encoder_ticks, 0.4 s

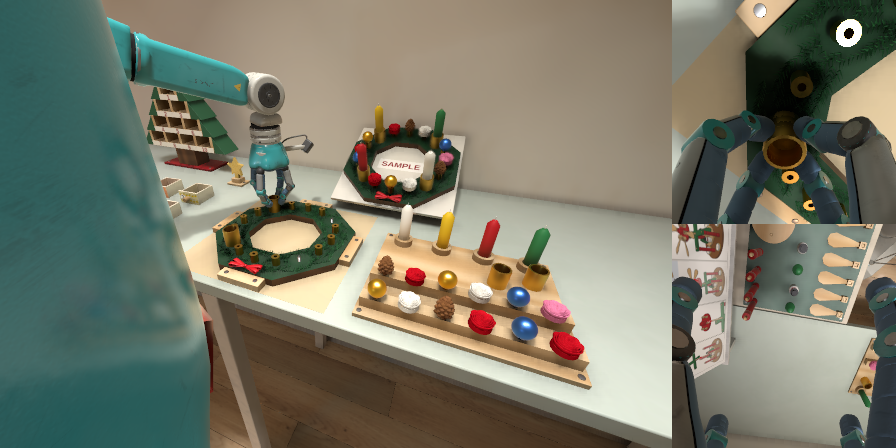R joints 101 56 -73 75 -74 104 133, 520 -255 407, 0 0 -100, 0 100 0, 126, tips 0 -73 123, 72 0 123, 0 72 123, -72 0 123. L joints 2 78 -18 82 -101 73 -55, 325 632 37, -1 1 -100, 62 -78 -1, 22, tips 0 18 123, 18 0 123, 0 -17 123, -18 0 123. Torso joints 555. Base. Head 57 31. Camera 126 76 314, 47 72 -51, 83 -55 0
3195,2681,1223,2896,1205,3233,3557,126,0,-73,123,72,0,123,0,72,123,-72,0,123,2070,2935,1845,2985,903,2877,1423,22,0,18,123,18,0,123,0,-17,123,-18,0,123,555,0,0,2048,2692,2400

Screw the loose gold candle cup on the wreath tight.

3195,2681,1223,2897,1205,3233,3557,126,0,-73,123,72,0,123,0,72,123,-72,0,123,2083,2956,1807,2988,927,2855,879,7,0,5,117,0,1,114,0,1,114,1,1,114,555,0,0,2048,2691,2400
